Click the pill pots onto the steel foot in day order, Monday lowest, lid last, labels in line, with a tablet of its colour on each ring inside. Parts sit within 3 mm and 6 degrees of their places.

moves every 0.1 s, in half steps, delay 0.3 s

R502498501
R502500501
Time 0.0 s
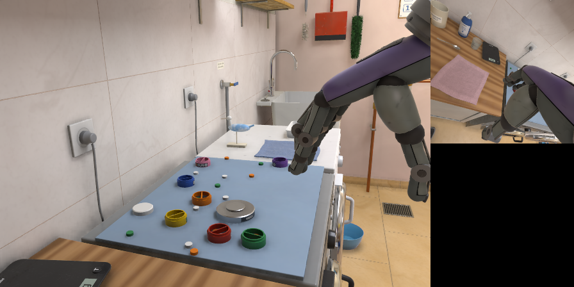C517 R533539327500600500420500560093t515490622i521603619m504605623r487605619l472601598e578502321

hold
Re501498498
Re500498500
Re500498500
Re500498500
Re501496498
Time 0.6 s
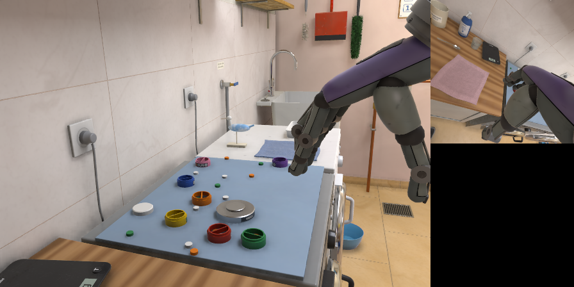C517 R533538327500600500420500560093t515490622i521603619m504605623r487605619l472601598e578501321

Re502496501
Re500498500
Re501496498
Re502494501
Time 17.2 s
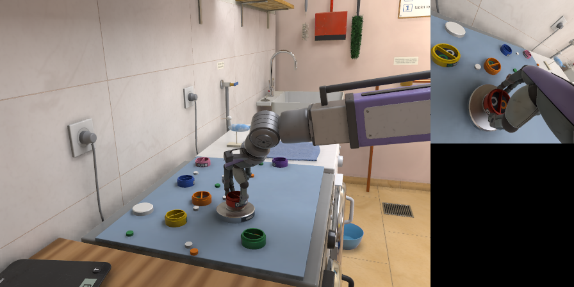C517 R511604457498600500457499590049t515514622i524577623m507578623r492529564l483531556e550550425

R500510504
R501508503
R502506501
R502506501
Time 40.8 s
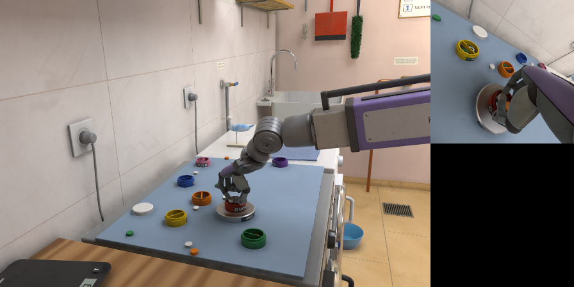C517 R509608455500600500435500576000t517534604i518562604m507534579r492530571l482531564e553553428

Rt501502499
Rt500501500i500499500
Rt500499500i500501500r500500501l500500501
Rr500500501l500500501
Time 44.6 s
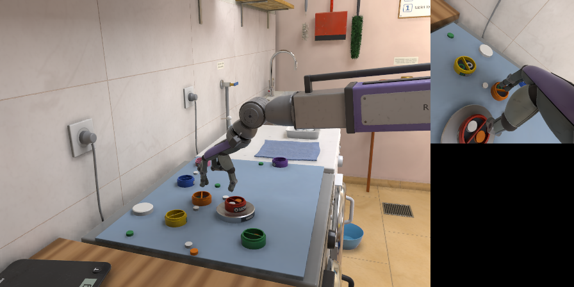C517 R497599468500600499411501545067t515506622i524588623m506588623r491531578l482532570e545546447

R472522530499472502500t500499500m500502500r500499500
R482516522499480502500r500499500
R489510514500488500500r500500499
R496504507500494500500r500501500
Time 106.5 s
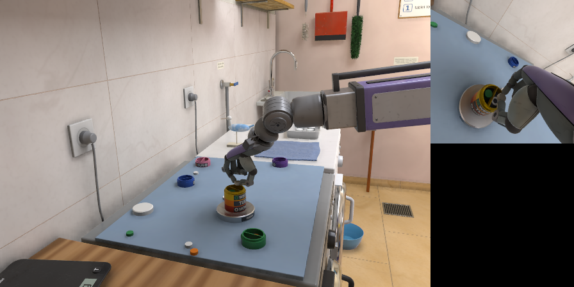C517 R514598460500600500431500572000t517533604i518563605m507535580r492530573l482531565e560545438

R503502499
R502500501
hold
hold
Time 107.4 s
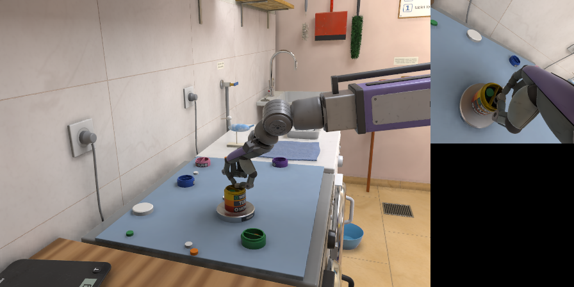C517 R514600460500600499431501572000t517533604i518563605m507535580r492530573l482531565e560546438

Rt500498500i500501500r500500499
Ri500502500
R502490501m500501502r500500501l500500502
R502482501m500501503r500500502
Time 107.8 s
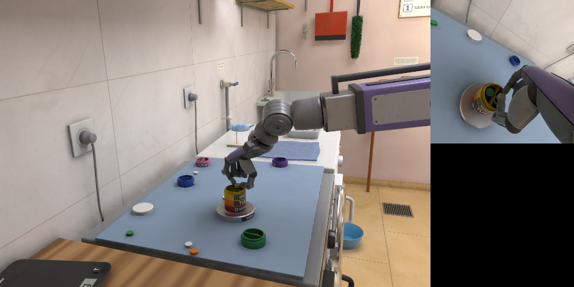C517 R514600460500600499431501572003t517532604i518564605m507535580r492530573l482531565e560546438

R502474501r500501503l500501502
R502468501m500501503r500501503l500501502
R502470501l500501502
R504480500m500501502l500501503
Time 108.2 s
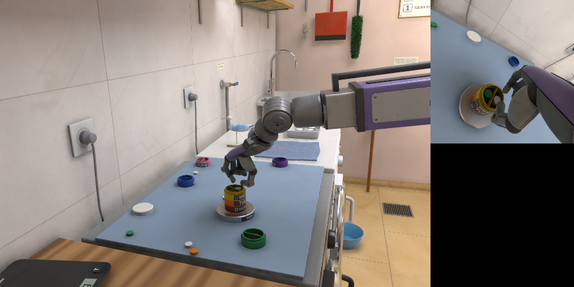C517 R514597460500600499431501572005t517531604i518566605m507535583r492530575l482531567e560544438

R502488501m499500502
R502494501
hold
Rm500500501
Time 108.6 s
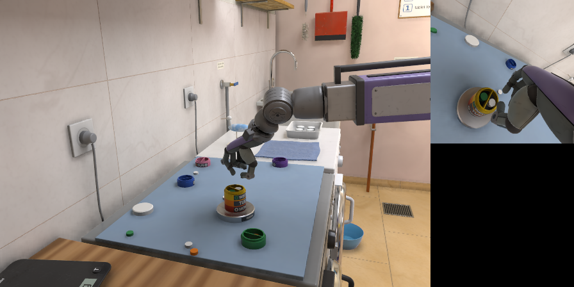C517 R514592460500600499431500572006t517531604i518566605m507536585r492531578l482532570e560540438

hold
Rt501497504i499504506m500502504
Rt501487512i499516513m499513518
Rt500474517i502528514m498539534
Rt498467513i506531507m499560530
Rt499474506i503520502m501548517
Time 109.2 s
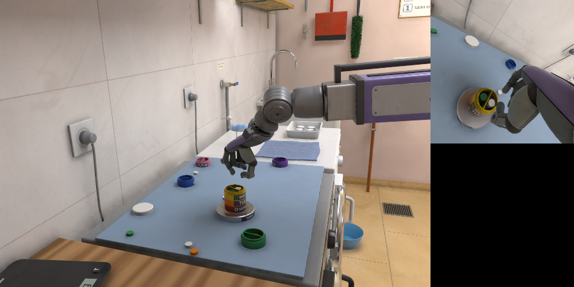C517 R514592460500600499431501572014t518526609i517572612m506539593r492531578l482533570e560540438

Rt500484501i504507500m502529502
Ri502503499m502514499
Rt498497500
Rt498502500i501499500m500497500
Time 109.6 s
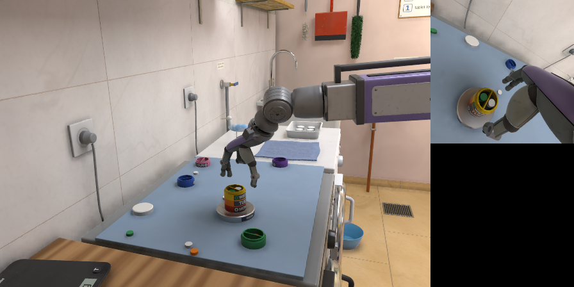C517 R514592460500600499431501572092t517493622i522602620m506597624r492531578l482533570e560540438

R503498495500504500500t498507500i500495502m500491500
R505496489500510500500t499510500i500492502m500488500
R506494478500518500500t500511500i500492502m500489500
R505492468500524500500t500510500i500492502m500495500
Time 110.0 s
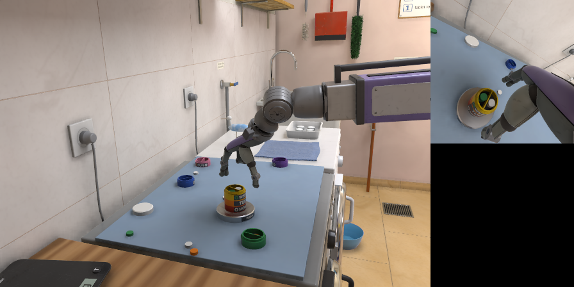C517 R514592460500600499431501573092t515493622i524601620m506599623r492531578l482533570e560540438

R506492459501530498500t500504500i500493502m500496500
R509492454501534498500t500503500
R509492451500536500500t500502500
R510494450500536500500t500499500i500501500
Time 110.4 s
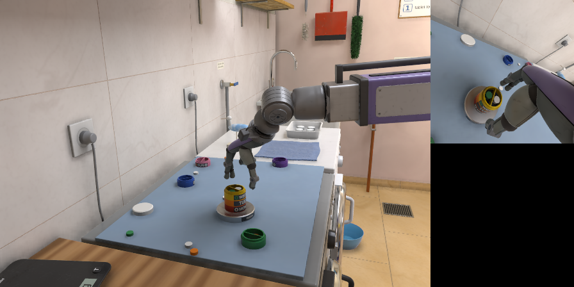C517 R515591453500600500445500584070t515505622i524590623m506589623r492531578l482533570e558539429

R508498451500536500500t500507500i500497501m500495500r500500499l501500500
R508502451500536500500t499500500i500501500m499500500r499500500l500500501
R508514451500536500500t500503500i500501500m500499500
R508526451499536497500t500498500i500501500m500503500
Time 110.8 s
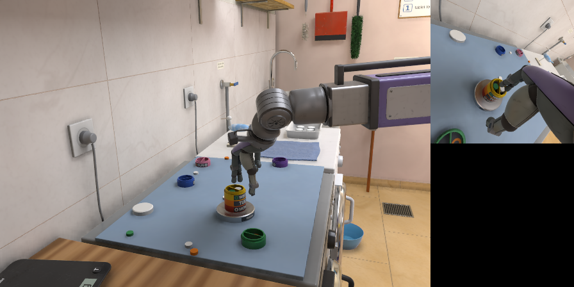C517 R516590442500600500469500595066t515507622i524588623m506587623r492531578l482533570e554538417

R508538451499536497500
R507544450498536499500i500499500
R508544456500534500500
R507538462500528500500
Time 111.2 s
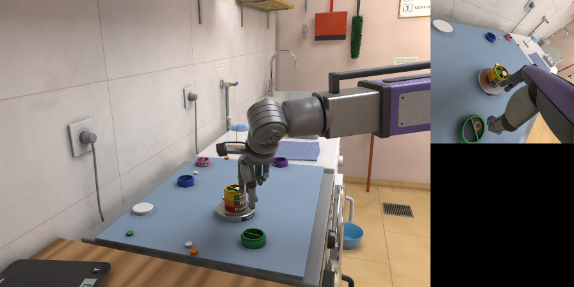C517 R518595431500600501496499600065t515508622i524588623m506588623r491531578l481532570e548543406

R506528475498520499500
R503518483498512499500
hold
hold
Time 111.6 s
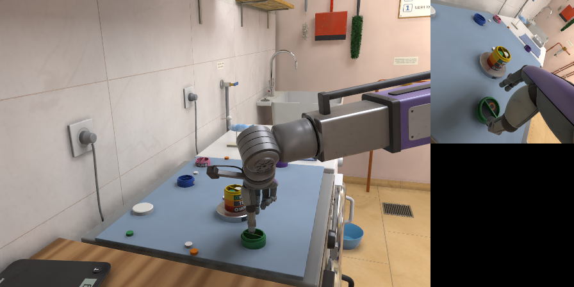C517 R519604423500600501517499599066t515507622i523588623m506588623r491531578l481532570e543550399

hold
R502506501
R502514501
R502520501
R502522501497500501500
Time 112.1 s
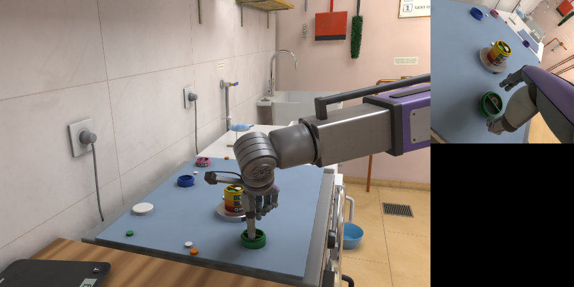C517 R519605422500600500519500598066t515507622i523588623m506588623r491531578l481532570e542551398

R502522501
R502518501
R502512501
R502506501
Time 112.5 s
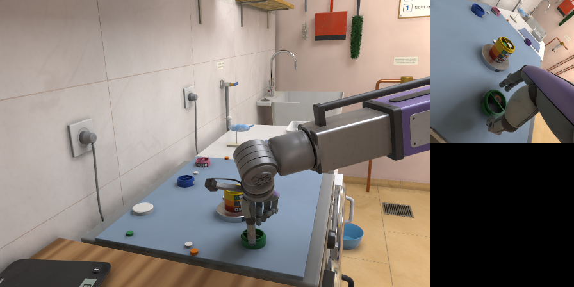C517 R519610422500600499519501598066t515507622i523588623m506588623r491531578l481532570e542555398

R502502501
hold
hold
Rt500503500i500498500m500498500
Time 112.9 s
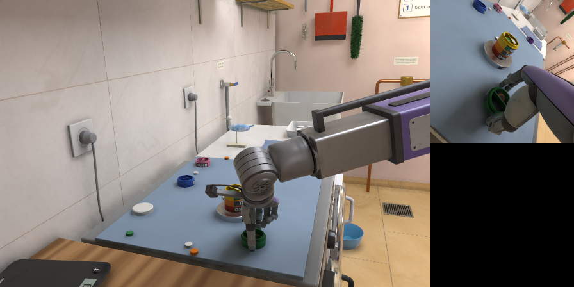C517 R519613422500600499519501598066t515507622i523588623m506588623r491531578l481532570e542557398

Rt500506500i500495500m500495500
Ri500495500
Ri500495500m500495500
Ri500495500m500495500
Ri500495500m500495500
Rt500497500i500501500m500495500
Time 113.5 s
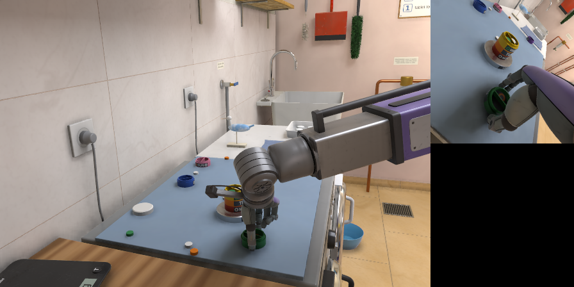C517 R519613422500600499519501598056t515512622i523583623m506584623r491531578l481532570e542557398

Rt500500499i501500500m500499500
Rt500510499i500496500m500497499r501500498l501500499
Rt501520497i499491500m500493499r501499496l502499496
Rt501524495i499488499m500489497
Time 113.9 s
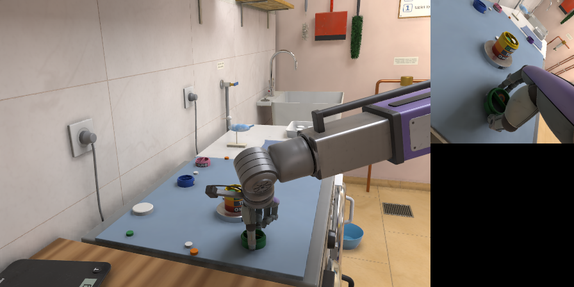C517 R519613422500600499519501598054t515510622i524580623m506579623r491531578l481532570e542557398

R502492501m500488497r500499496l502499496
R501486503t501522495i499487498m500486496r500499496l501499496
R501480503500496500500m500487497r500499496l501499496
R501476505500490500500i498488499r500499496l501500496
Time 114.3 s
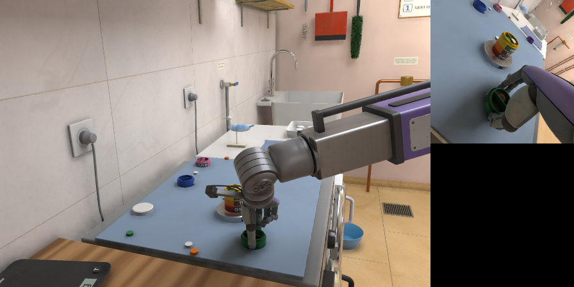C517 R519612422500600499519501598049t515515622i524579623m506579623r492531575l483531567e542557398

R501474510502480501500t502523495r500499496l501500496
R499474513502472501500r500499496
R498478515500468500500i499488499r500499496l500500497
R498482515500464500500r500499496
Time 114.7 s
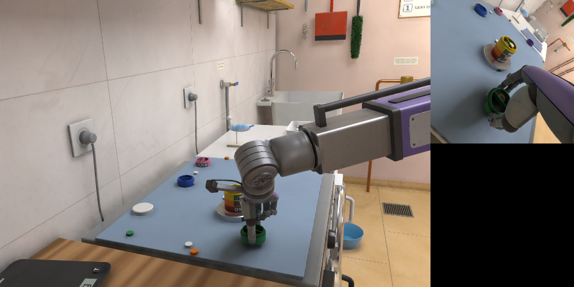C517 R519608423500600499514501599049t515514622i524578623m506579623r492529571l484531561e544553399

R499484518500462500500
R499484518500462500500t501523495r500500497l500501499
R497484517499462502500
R497484517499464502500
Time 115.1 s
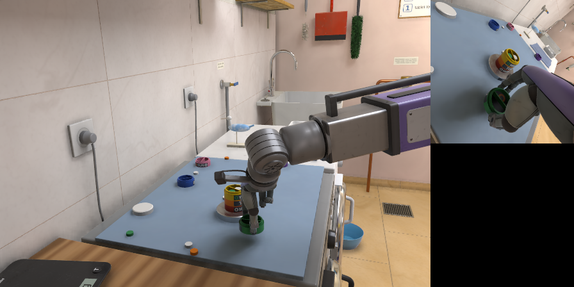C517 R518604426501600500489500599049t515514622i524578623m506579623r492528566l483531558e550550403

R499484518502464501500r500501498
R499484518502462501500
R500484516499462502500
R500484516499464502500
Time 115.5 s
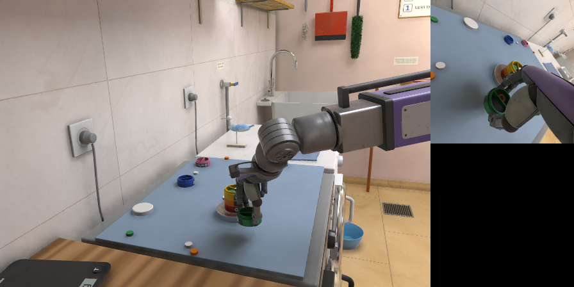C517 R517601429501600500462501593049t515514622i524578623m506579623r492528565l483531556e556547408

R499484518500464500500
R497484517500462500500
R497482517499462502500
R499482518499462502500
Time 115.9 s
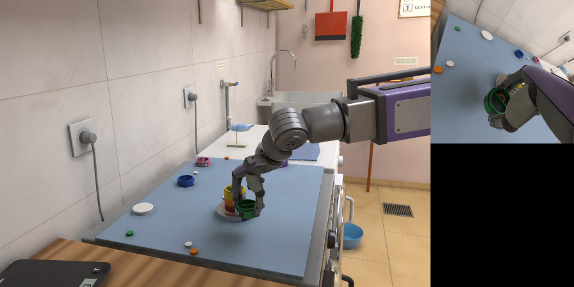C517 R516598433501600500438500578049t515514622i524578623m506579623r492529564l483531556e562544415

R499484518500462500500
R499484518500464500500
R497484517500464500500
R497484517499462502500
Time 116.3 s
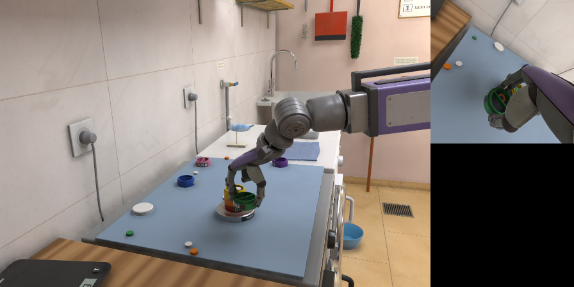C517 R515595436501600500418501558049t515514622i524578623m506579623r492529564l483531556e565541423

R499484518499462502500
R499484518502462501500
R499488518500462500500
R499492518500462500500
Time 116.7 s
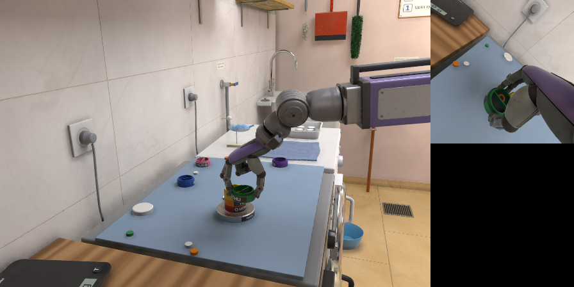C517 R514591440501600500406501533049t515514622i524578623m506579623r492529564l483531556e567539432

R499494518500464500500
R497496517500464500500
R497498517500462500500
R499500518500462500500
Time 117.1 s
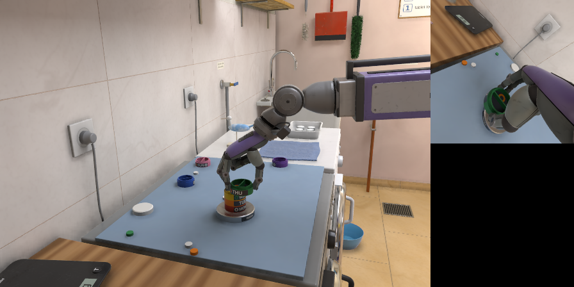C517 R514589443501600501400501505049t515514622i524578623m506579623r492529564l483531556e566538441

R499500518500462500500
R499502518500462500500
R499502518500462500500
R499502518498464499500
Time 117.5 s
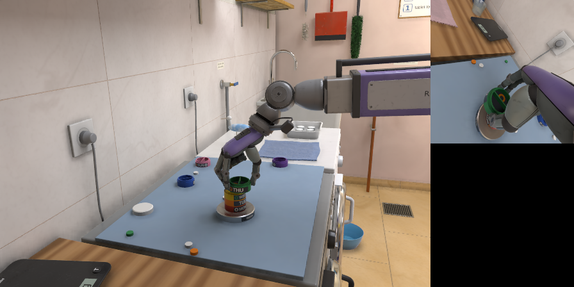C517 R513589447501600501403501478049t515514622i524578623m506579623r492529564l483531556e562538450

R499500518498464499500
R499500518500462500500
R499502518500462500500
R499502518500462500500
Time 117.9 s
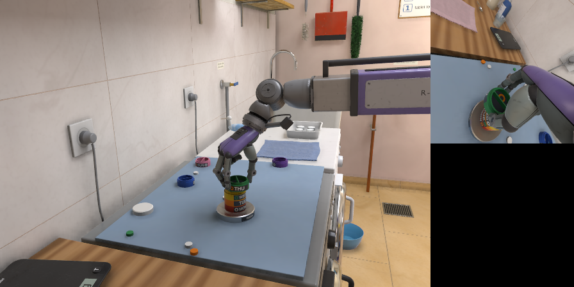C517 R512590450500600501413501452049t515514622i524578623m506579623r492529564l483531556e557538459

R497502517500462500500
R498500515500464500500
R498500515500468500500
R499500513499472497500
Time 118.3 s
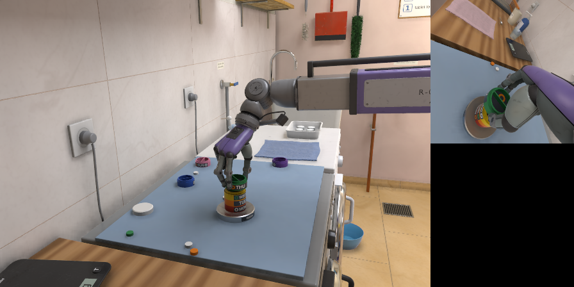C517 R511591454500600501430501429049t515514622i524578623m506579623r492529564l483531556e550539467

R501500510499480497500
R501498505500488500500
R503498502500494500500
hold
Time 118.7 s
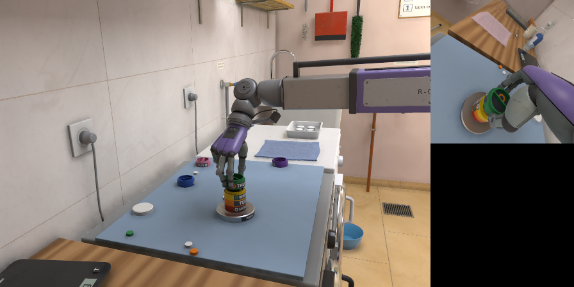C517 R510591457501600501448501414049t515514622i524578623m506579623r492529564l483531556e544539472

R502498501
hold
R502498501
R503502499
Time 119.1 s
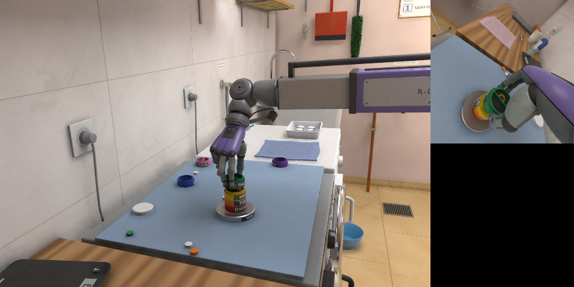C517 R510591457501600501452501412049t515514622i524578623m506579623r492529564l483531556e543539472

R504506500498500499500
R504510500497498498500
R504510500
R503510499
R503508499
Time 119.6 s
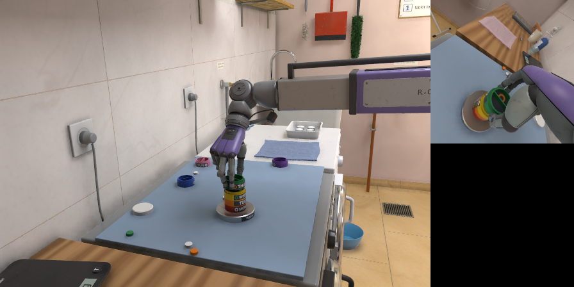C517 R510593457501600500452501412049t515514622i524578623m506579623r492529564l483531556e543541473

R502506501
R502504501
hold
hold
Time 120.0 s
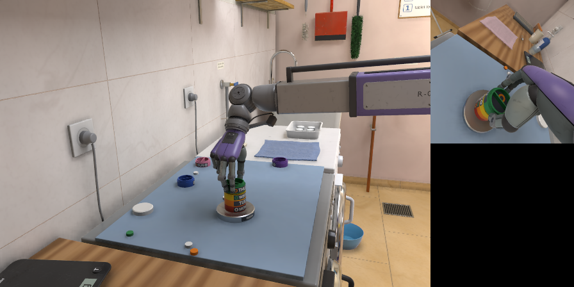C517 R510595457502600500452501412049t515514622i524578623m506578623r492529564l483531556e542543473

R502502501t503534489i498482497m499482495r499500499l501500501
R502504501t504542485i497478496m499478493
R502508501t504544483i497476495m499476492
R502512501
R502516501
R500518500
R500522500
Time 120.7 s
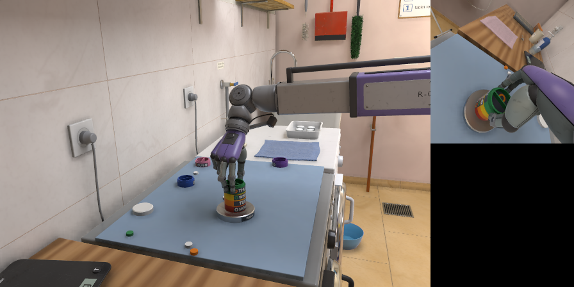C517 R511596457502600500452501412048t515515622i524578623m505578623r492529564l483531556e543543473

R499526502
R499528502
R500528500
hold
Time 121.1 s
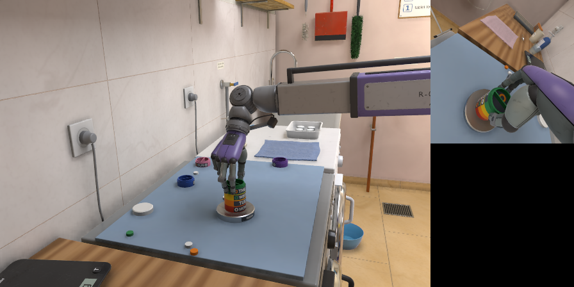C517 R511596457501600500452501412048t515515622i524578623m505578623r492529564l483531556e542544473

R499516502
hold
hold
R499512502
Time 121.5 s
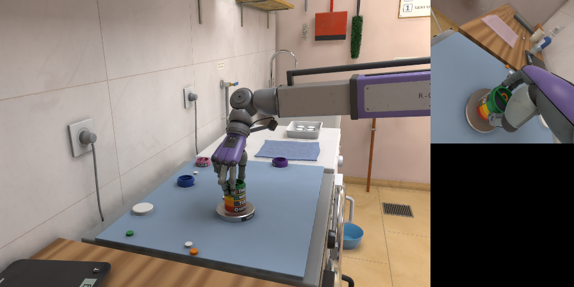C517 R511598457501600500452500412048t517515622i524577623m505578622r492529564l483531556e543545473

R499508502
R499502502
R499496502
R499494502
R499492502
R500492500
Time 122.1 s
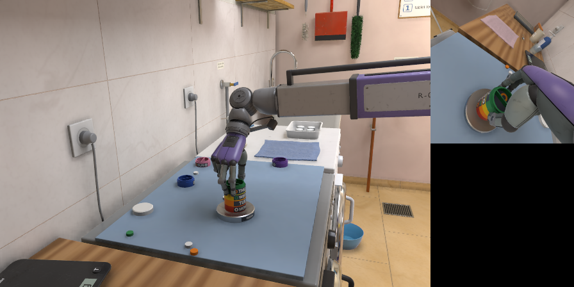C517 R511597457502600500452501412048t517514623i524577623m505578622r492529564l483531556e543544473

hold
hold
R502498501
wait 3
R502498501
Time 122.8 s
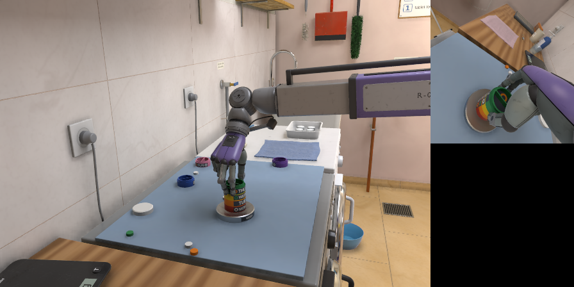C517 R511597457502600500452501412048t517514623i524577623m505578623r492529564l483531556e543544473

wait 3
Rt501533490i498483497m501483495r500500499
Rt500510499i500495500m500495499l500499500
Rt500499500i500501500m500501500r499500500l500500499
Rr499500500l500501500
Ri500501500m500501500r500501500l500501500
Rt500500499r501500500
Rt500498500i500503500m500503500
Rt499494499i499507500m500507500r500500503l500500502
Rt498494500i499508500m501509500r499501506l500500505
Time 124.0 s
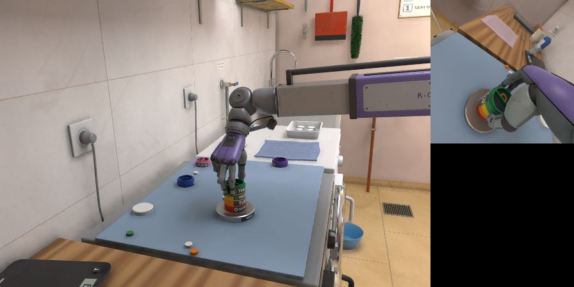C517 R511597457502600500452501412053t517512623i524580623m505580623r492529564l482532556e543544473

Rt499498500i500504500m501505500l500500510
R503496499t499501500m501501500r499502509l500501508
R502486501i500499500m501498500r500501507l500501508
R502474501t500502500l500500504
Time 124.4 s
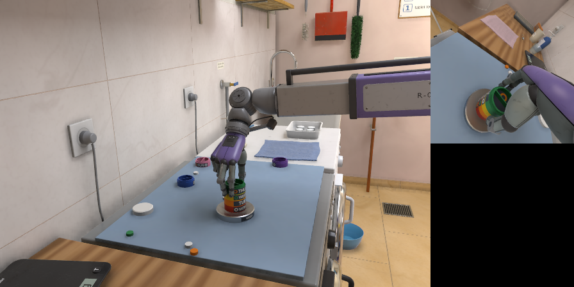C517 R511597457502600500452501412067t516506622i524587623m505588623r492529569l482531560e543544473

R502466501501500503500t500501500r500501502l500500504
R502464501
R503470499r500500501
R503476499499500502500
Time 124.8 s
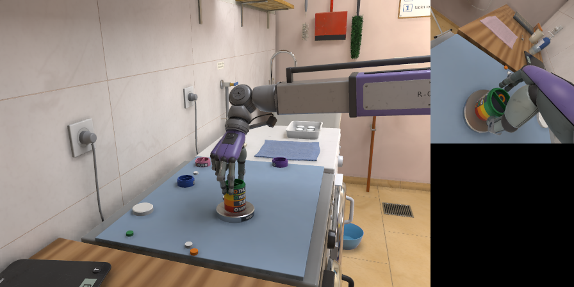C517 R510594457501600500452501412064t515508622i524587623m506587623r492531577l482532568e543541473

hold
R503496502
hold
hold
